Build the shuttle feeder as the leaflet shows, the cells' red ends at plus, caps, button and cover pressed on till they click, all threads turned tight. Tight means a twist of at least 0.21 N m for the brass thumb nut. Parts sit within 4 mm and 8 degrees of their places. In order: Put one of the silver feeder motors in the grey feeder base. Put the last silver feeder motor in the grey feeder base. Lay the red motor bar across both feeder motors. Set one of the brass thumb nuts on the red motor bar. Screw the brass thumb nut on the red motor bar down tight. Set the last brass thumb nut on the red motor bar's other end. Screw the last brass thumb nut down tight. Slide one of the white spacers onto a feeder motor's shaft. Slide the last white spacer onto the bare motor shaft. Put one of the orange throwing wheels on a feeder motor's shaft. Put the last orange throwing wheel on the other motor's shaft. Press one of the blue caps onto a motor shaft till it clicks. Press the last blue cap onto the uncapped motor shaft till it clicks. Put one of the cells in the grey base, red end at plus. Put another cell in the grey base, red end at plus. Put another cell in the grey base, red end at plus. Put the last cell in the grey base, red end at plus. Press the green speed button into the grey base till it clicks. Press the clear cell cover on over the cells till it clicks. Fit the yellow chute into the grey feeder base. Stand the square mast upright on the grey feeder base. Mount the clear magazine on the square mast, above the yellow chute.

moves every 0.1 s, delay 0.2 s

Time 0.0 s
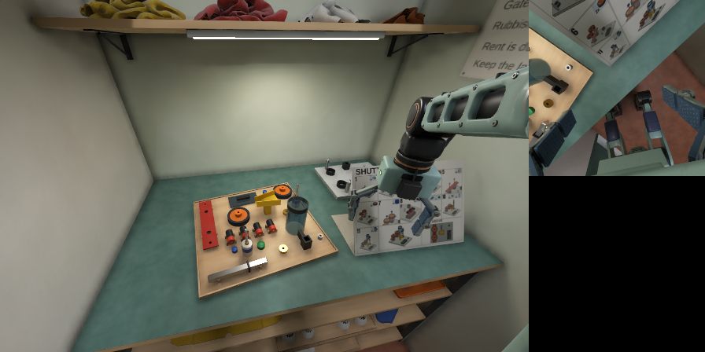C534 R575597336500600500594500466138e544506257

hold
R500498500
R500494500e500494500
R500487500e500486500
R500481500e500480500
R500477500e500479500
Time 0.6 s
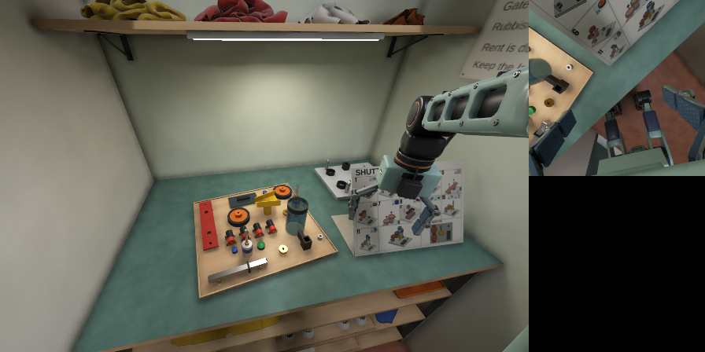C534 R575597336500600500594500466138e544507257

R500475500e500479499
R500475500e500479499
R500477500e500479500
R500480500e500480500
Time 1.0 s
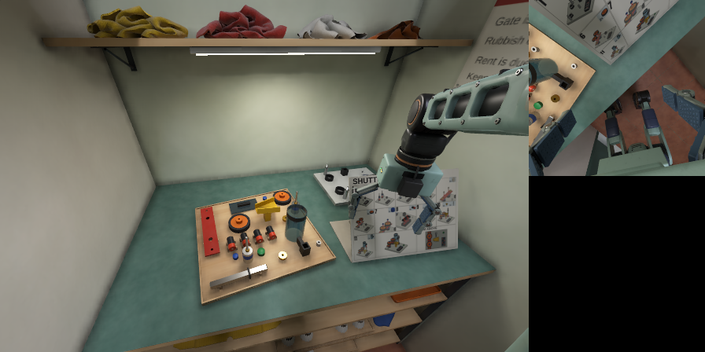C534 R575596336500600500594500466138e544507257

R500482500e500480501
R500481500e500480501
R500480500e500480500
R500481500e500480500
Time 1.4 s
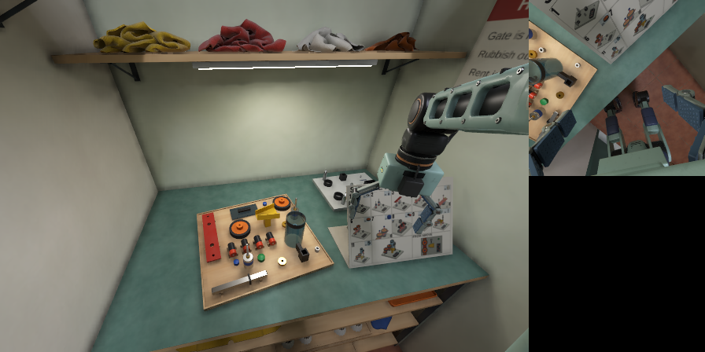C534 R575596336500600500594500466138e544507256

R500480500e500479500
R500480500e500479500
R500480500e500480500
R500480500e500480500
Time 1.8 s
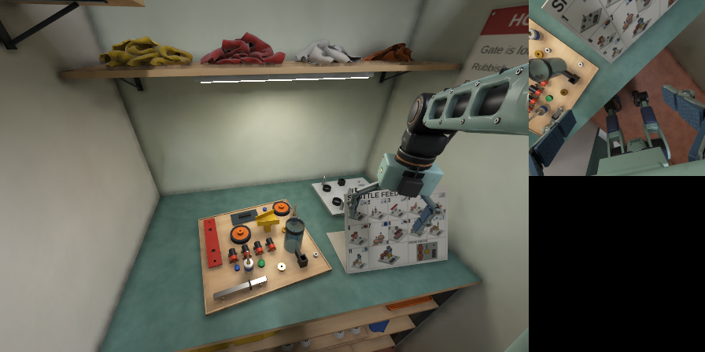C534 R575596336500600500594500466138e544507257

R500482500e500479500
R500487500e501481501
R500494500e500489501
hold
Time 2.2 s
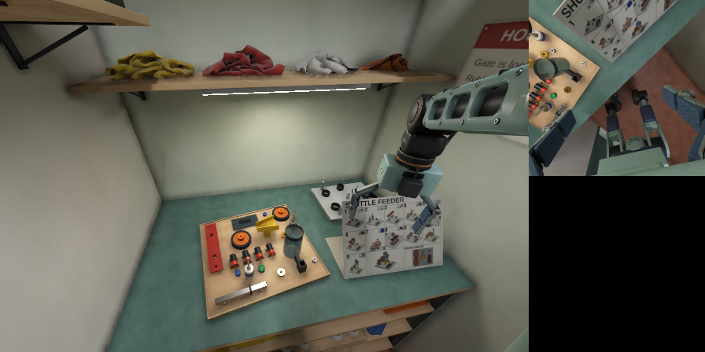C534 R575597336500600500594500466138e544507257

hold
hold
hold
hold
B501498503
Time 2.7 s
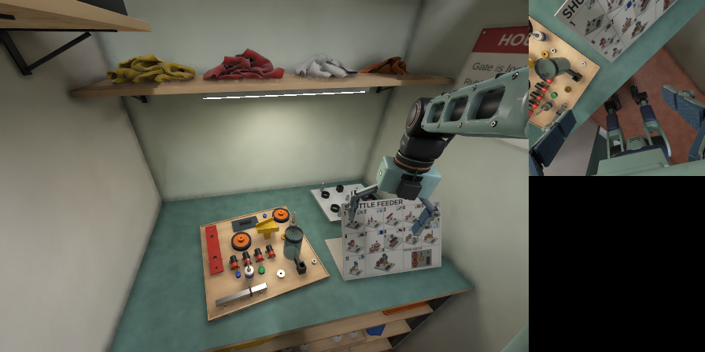C534 R575597336500600500594500466138e544506257

B503494511
B505488521
B508481531
B510476539
B513473546
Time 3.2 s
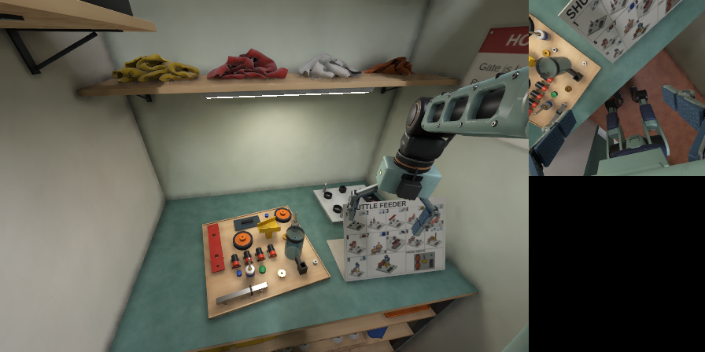C534 R575597336500600500594500466138e544506257

B514470552
B516467556
B516466558
B516466558
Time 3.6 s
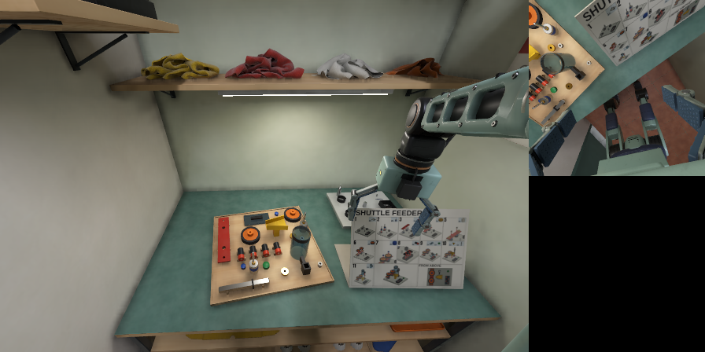C534 R575597336500600500594500466138e544506257

B516466559
B516468556
B514471551
B512475544
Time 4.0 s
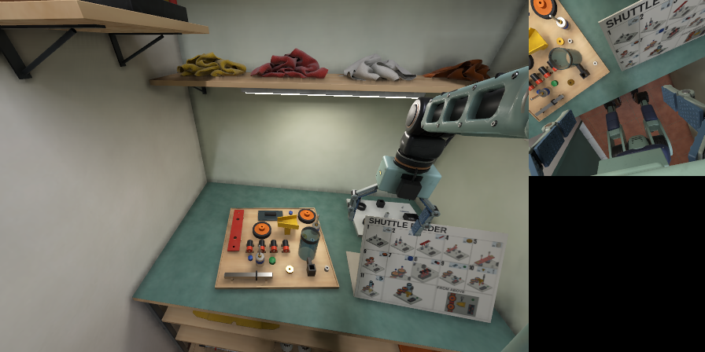C534 R575597336500600500594500466138e544506257

B510478537
B507483529
B505489519
B502495509
